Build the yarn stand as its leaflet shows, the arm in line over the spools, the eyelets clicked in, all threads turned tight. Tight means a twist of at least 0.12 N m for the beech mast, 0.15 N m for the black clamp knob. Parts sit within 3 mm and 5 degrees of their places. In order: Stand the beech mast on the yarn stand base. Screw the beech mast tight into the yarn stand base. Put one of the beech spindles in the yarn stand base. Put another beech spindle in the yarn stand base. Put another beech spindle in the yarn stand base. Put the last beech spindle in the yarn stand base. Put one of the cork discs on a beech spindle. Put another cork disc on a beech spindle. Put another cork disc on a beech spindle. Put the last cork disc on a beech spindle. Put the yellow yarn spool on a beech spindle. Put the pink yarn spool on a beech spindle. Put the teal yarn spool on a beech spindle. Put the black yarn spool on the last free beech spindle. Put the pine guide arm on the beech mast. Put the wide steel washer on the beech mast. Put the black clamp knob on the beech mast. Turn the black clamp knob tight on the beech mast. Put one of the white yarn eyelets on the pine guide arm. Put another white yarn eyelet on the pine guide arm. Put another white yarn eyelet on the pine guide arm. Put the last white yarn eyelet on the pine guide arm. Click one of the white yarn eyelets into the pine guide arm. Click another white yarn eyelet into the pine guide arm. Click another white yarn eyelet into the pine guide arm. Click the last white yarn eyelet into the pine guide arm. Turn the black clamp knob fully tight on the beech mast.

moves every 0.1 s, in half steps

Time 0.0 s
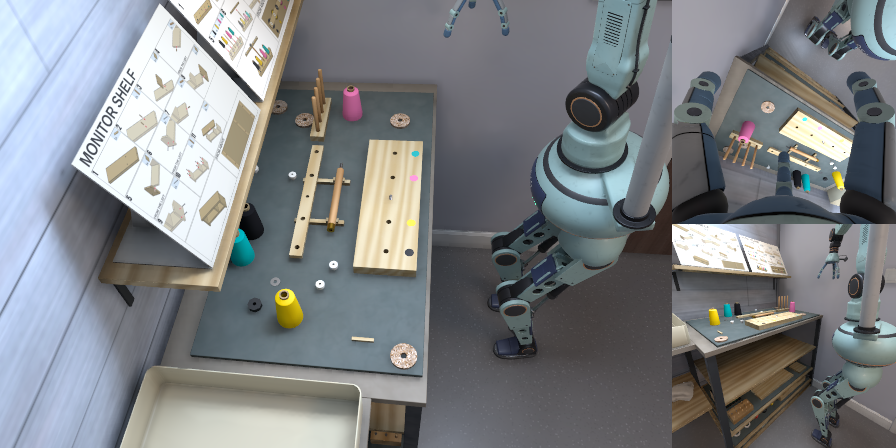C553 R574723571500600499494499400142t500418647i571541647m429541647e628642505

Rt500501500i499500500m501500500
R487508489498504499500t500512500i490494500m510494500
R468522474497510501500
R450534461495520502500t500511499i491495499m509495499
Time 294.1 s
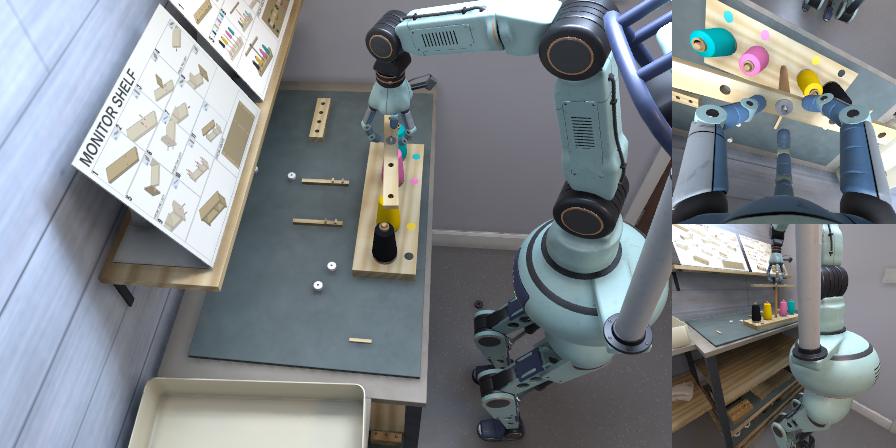C553 R516733484501600499474499403048t500468647i527516647m472516647e586645441

R500500500500400500500
R500500500500398500500
R500500500500398500500
R500500500499406502500
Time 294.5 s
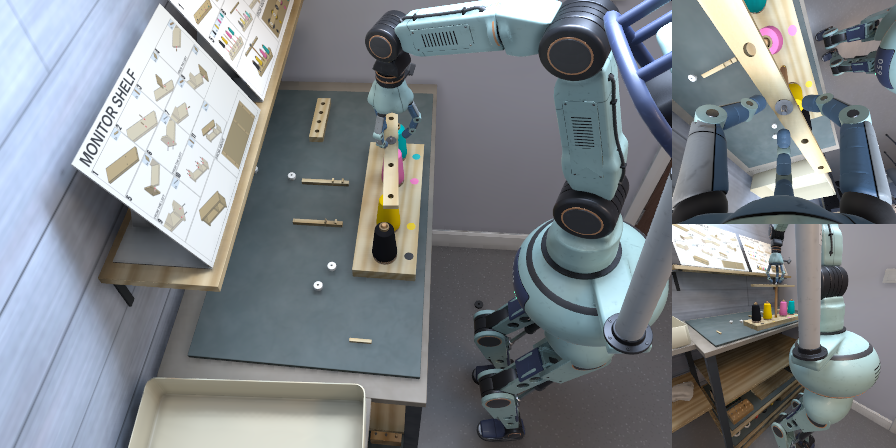C553 R516733484501600499556499417048t500468647i527516647m472516647e586645441

R500500500499442502500
R500500500500480500500
hold
hold
R500500500500500500500t500513500i490494500m511494500
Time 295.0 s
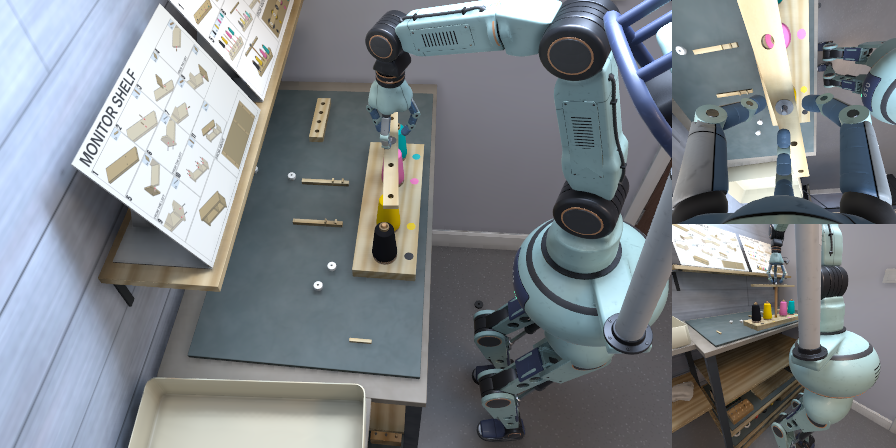C553 R516733484501600499569499428048t500468647i527516647m472516647e586645441

hold
Rt500512500i490494500m511494500
Ri495497500m505497500
Rt500503499i497498499m503498499
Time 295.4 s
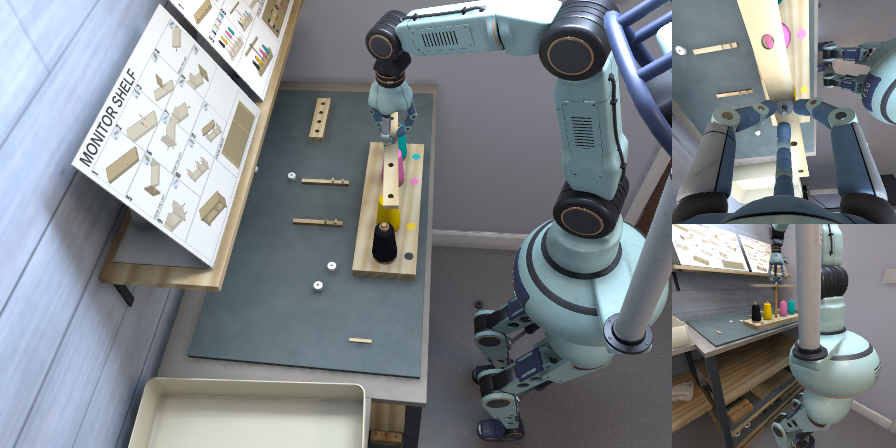C553 R516733484501600499569499428023t500482647i517510647m483510647e586645441

Rt500500499i498499500m501499500
R500502500500524500500
R500502500500564500500t500499500
R500502500500592500500
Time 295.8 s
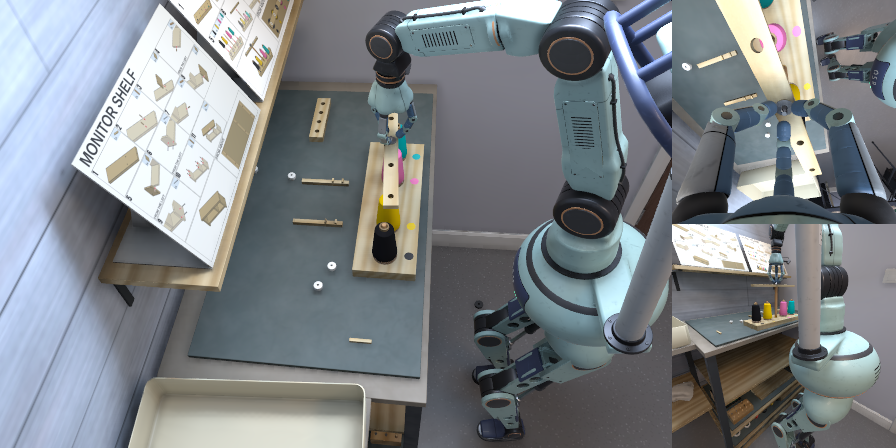C553 R516733484501600499551499414020t500482646i516509647m484509647e586645441

R500502500500598500500
R500502500500600500500
R500502500501600498500
R500502500501602498500
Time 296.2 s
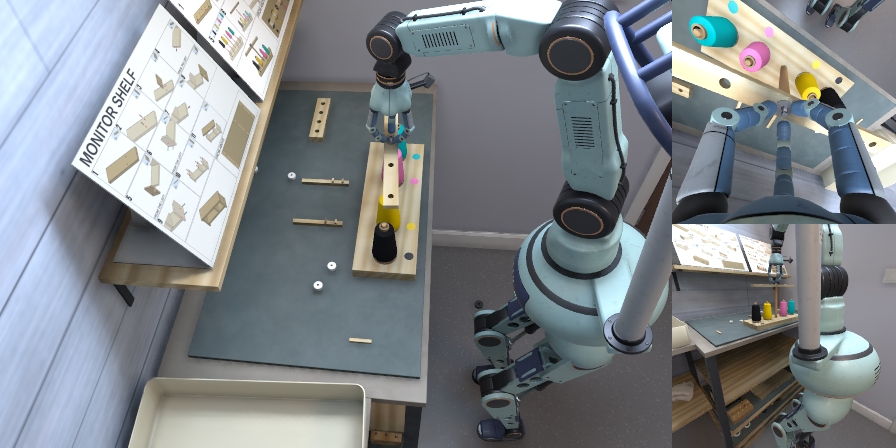C553 R516733484501600499477499403020t500482646i516509647m484509647e586645441

R500502500500602500500
R500500500500600500500
R500500500500602500500
R500500500500602500500
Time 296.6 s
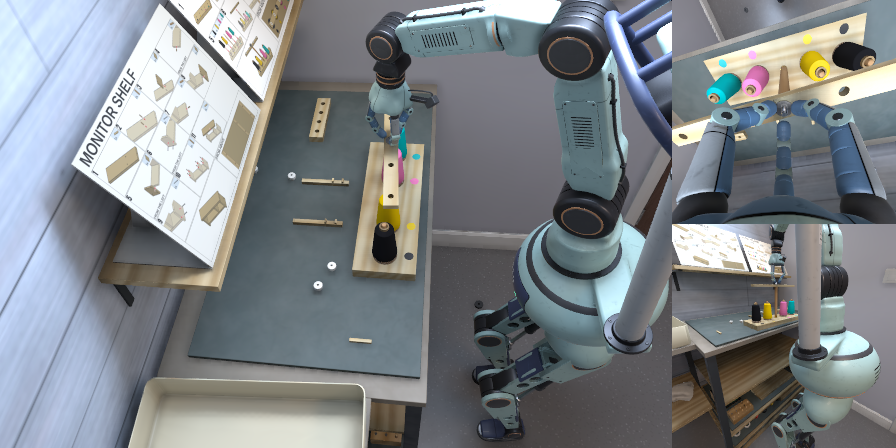C553 R516733484501600499421500438020t500482646i516509647m484509647e586645441

R500500500500600500500
R500500500501600498500
R500500500501600498500
R500500500500602500500
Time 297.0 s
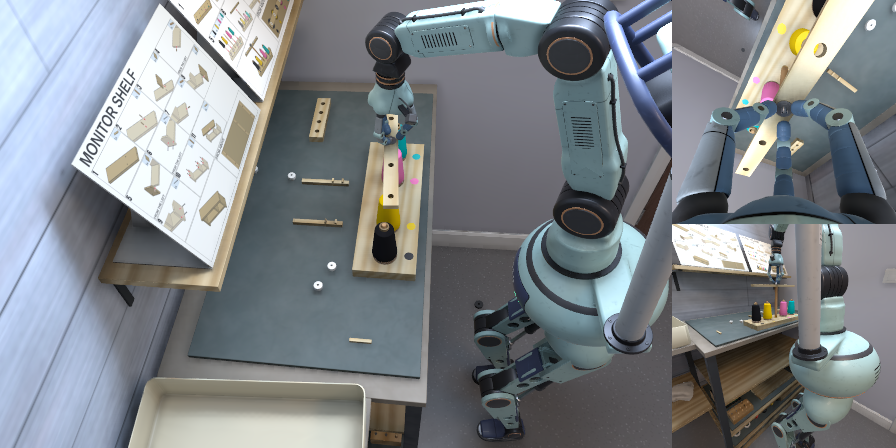C553 R516733484501600499401501510020t500482646i516509647m484509647e586646441

R500500500500602500500
R500500500500602500500
R500500500500602500500
R500500500500602500500
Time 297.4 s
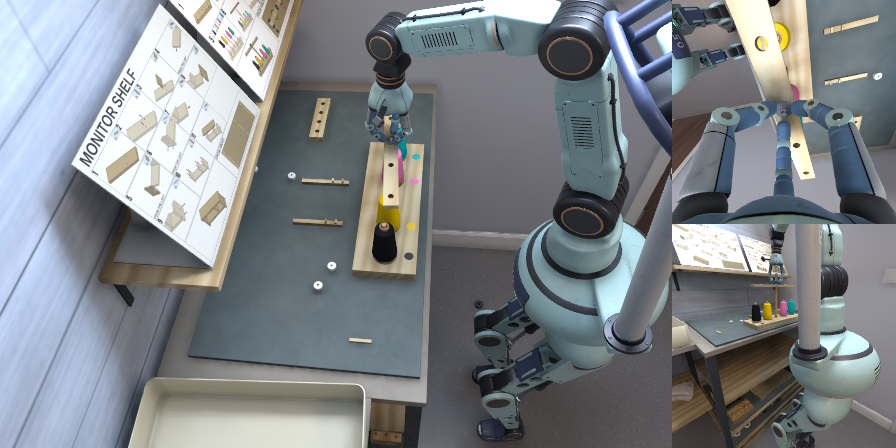C553 R516733484501600499444502583020t500482646i516509647m484509647e586646441

R500500500501602498500
R500500500501600498500
R500500500502602501500
R500500500502602501500
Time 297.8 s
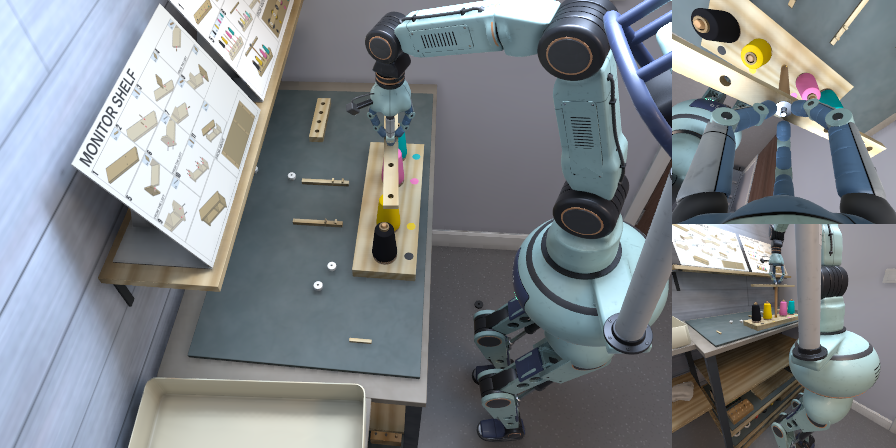C553 R516734484501600499518501598020t500482646i516509647m484509647e586645441

R500500500500600500500
R500500500500602500500
R500500500501604498500
R500500500501602498500
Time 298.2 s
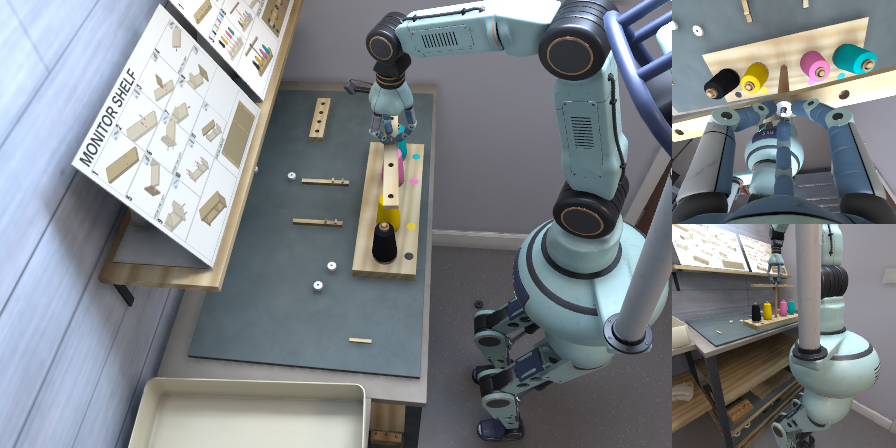C553 R516733484501600499582500558020t500482646i516509647m484509647e586646441

R500502500500600500500
R500502500502600501500
R500500500502602501500
R500500500500578500500
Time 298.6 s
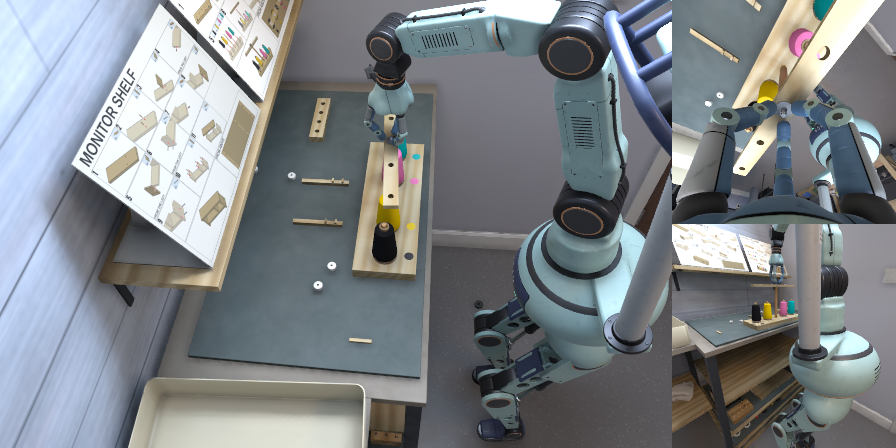C553 R516734484501600499600499495020t500482646i516509647m484509647e586645441

R500500500500536500500
R500500500500510500500
hold
hold
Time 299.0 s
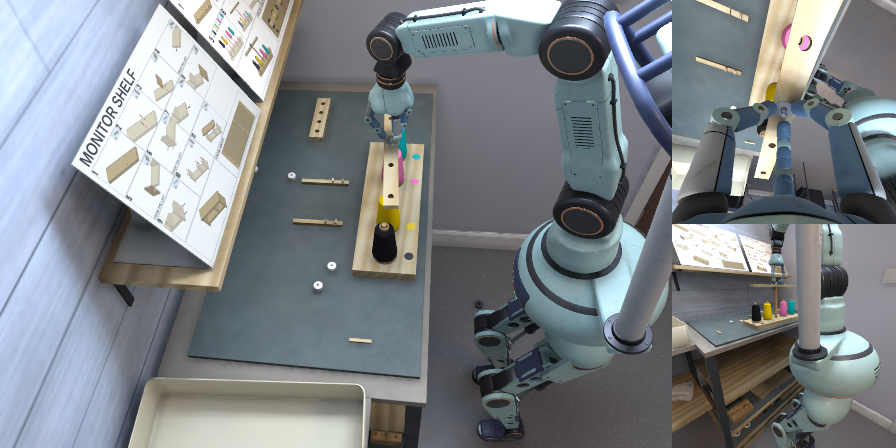C553 R516734484501600499595499468020t500482646i516509647m484509647e586645441

R500498500t500488500i511506500m490506500
Rt500486500i512507500m488507500
R500496500
R500496500500492500500
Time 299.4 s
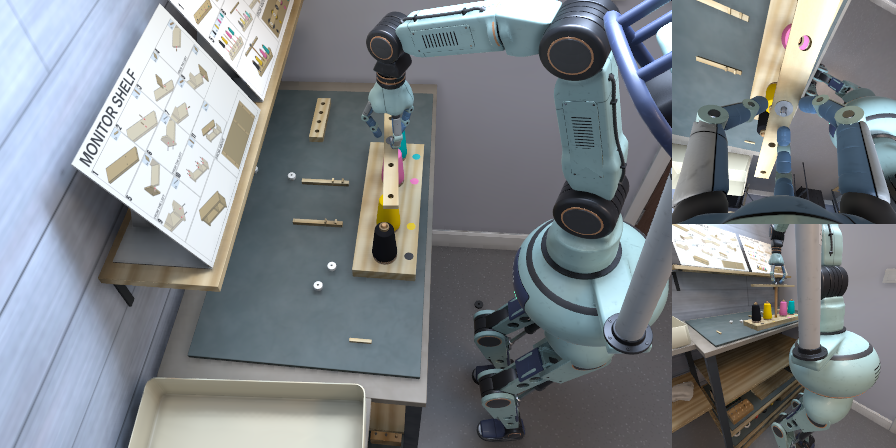C553 R516733484501600499595499468040t500471646i524514647m476514647e586645441

R500498500500456500500
R500500500500420500500
R500500500500402500500
R500500500500398500500
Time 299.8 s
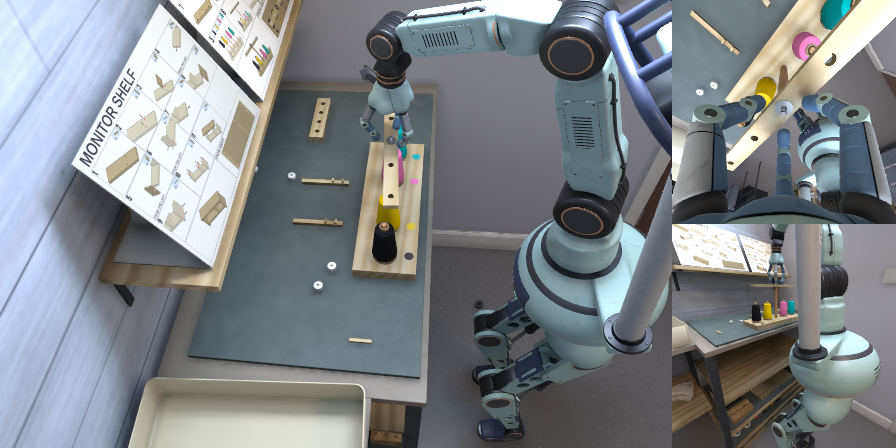C553 R516733484501600499600499509048t500468646i527516647m472516647e586645441

R500500500500398500500
R500500500500398500500
R500500500498400499500
R500500500498400499500
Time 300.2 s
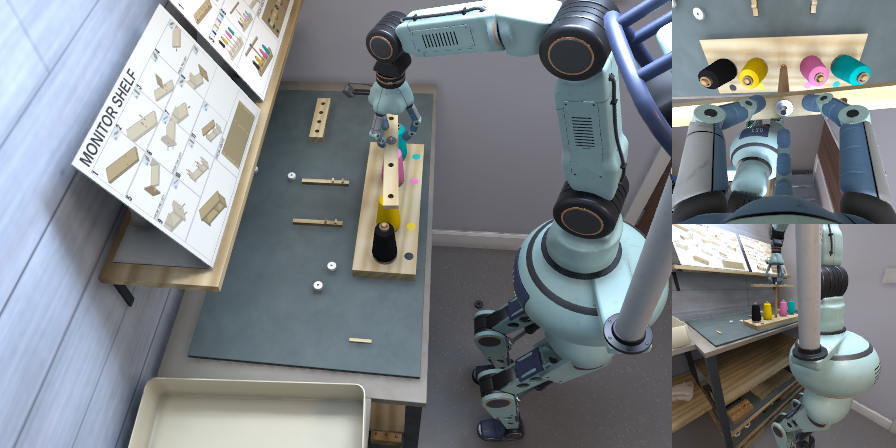C553 R516733484501600499557500582048t500468646i528516647m472516647e586645441

R500500500499400502500
R500500500499400502500
R500500500500398500500
R499500502500398500500
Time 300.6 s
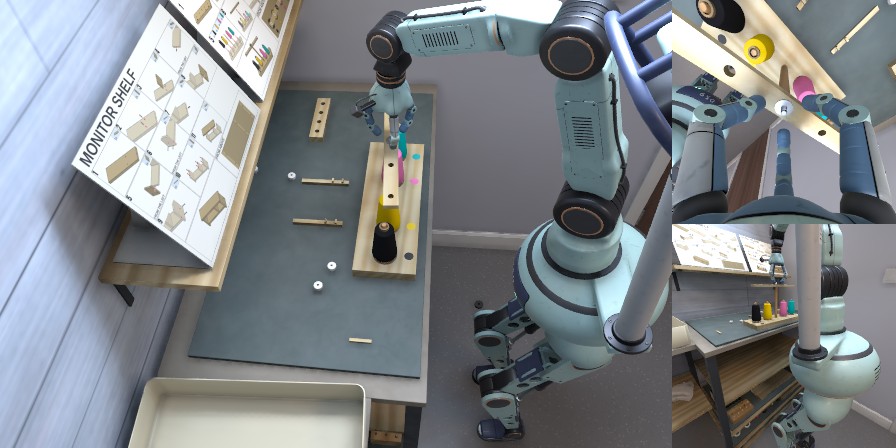C553 R516733484501600499483501599048t500468646i528516647m472516647e586645441

R500500500500400500500
R500500500500398500500
R500500500498398499500
R500500500498400499500
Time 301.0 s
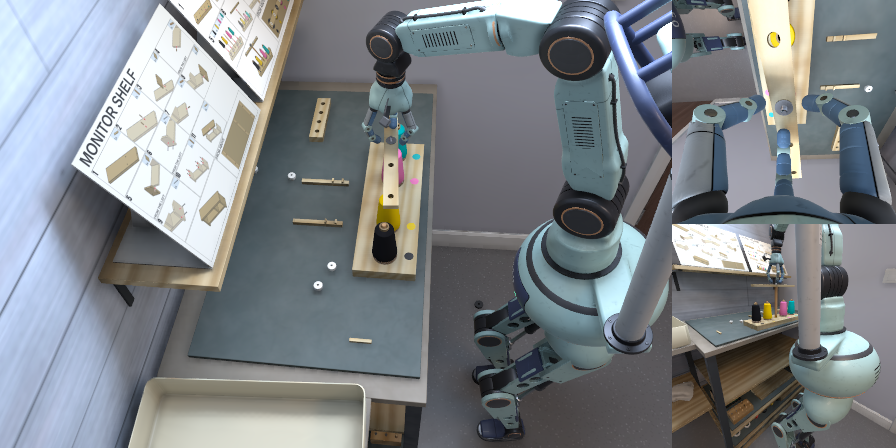C553 R516733484501600499419501558048t500468646i528516647m472516647e586645441

R500500500500400500500
R500500500500398500500
R500500500500398500500
R500500500500398500500
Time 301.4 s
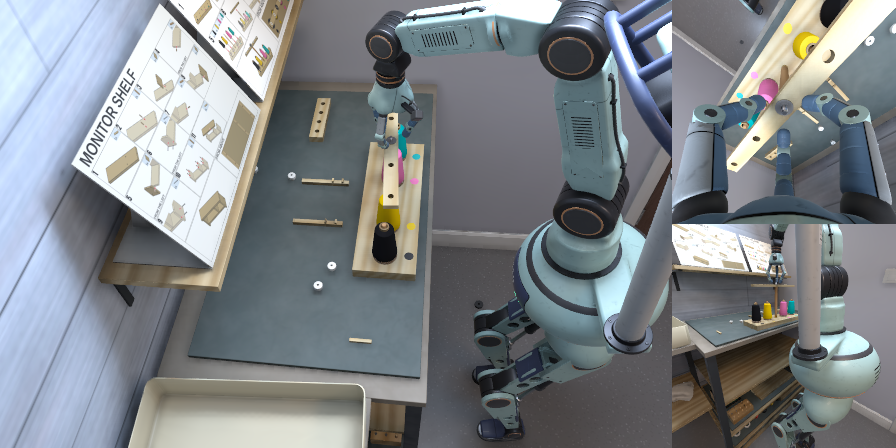C553 R516733485501600499401501485048t500468646i528516647m472516647e586645441

R500500500500400500500
R500500500498400499500
R500500500498398499500
R500500500499400502500
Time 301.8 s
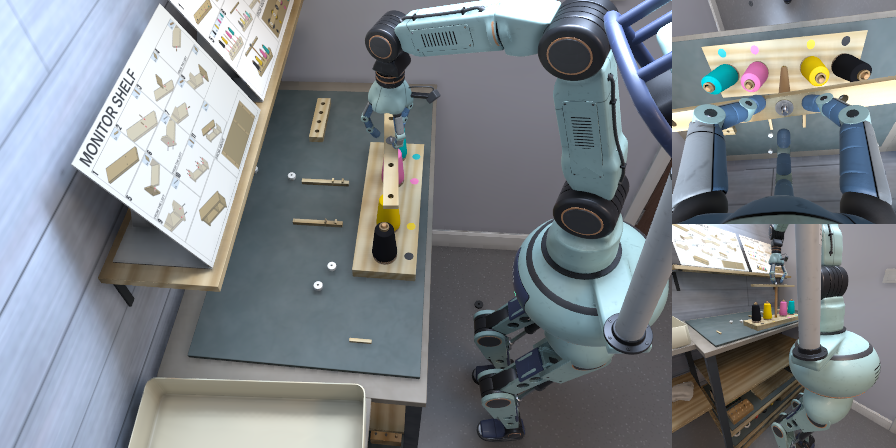C553 R516733485501600499439500421048t500468646i528516647m472516647e586646441

R500500500499398502500
R500500500500400500500
R500500500500400500500
R500500500500400500500
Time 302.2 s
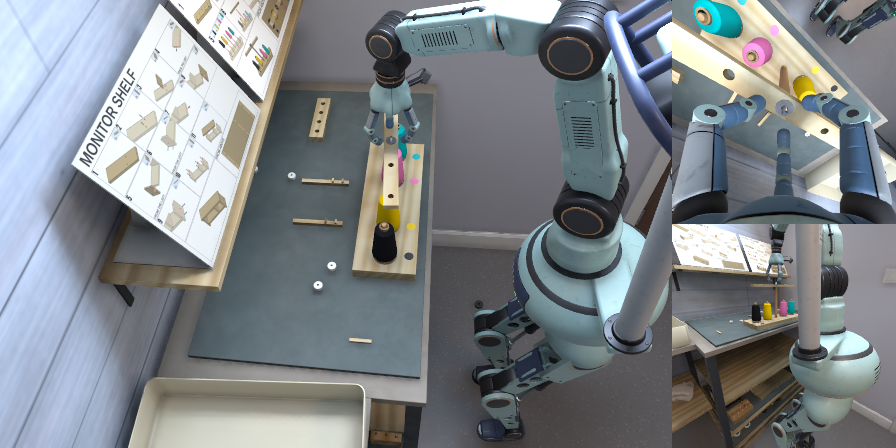C553 R516733485501600499511499401048t500468646i528516647m472516647e586645441

R500500500500398500500
R500500500500406500500
R500500500500440500500
hold
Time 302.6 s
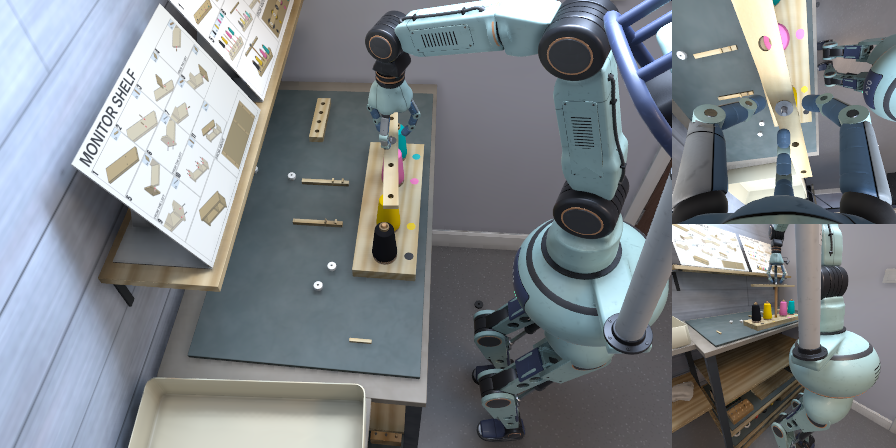C553 R516733485501600500568499427048t500468646i528516647m472516647e586645441

R500500500499496502500
hold
hold
Rt500505500i495497500m506497500
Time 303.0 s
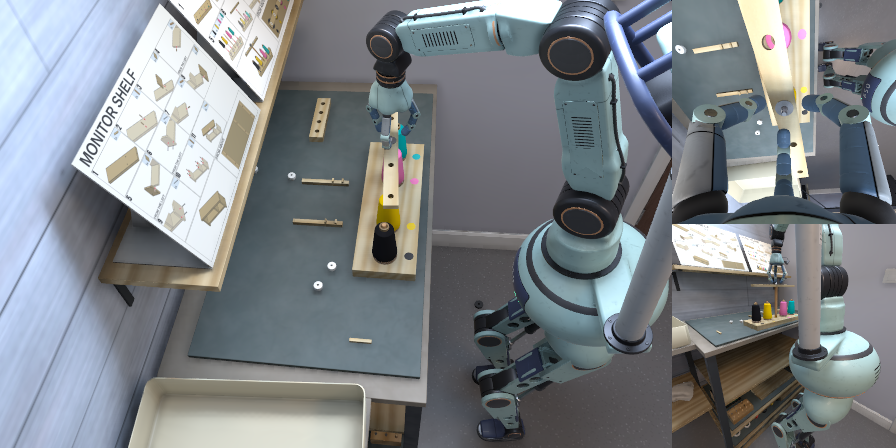C553 R516733485501600499570499428048t500468646i528516647m472516647e586645441

Rt500511500i489494500m511494500
Rt500511500i489494500m511494500
Rt500503500i498499499m502499499
Rt500508497i489494495m511494495
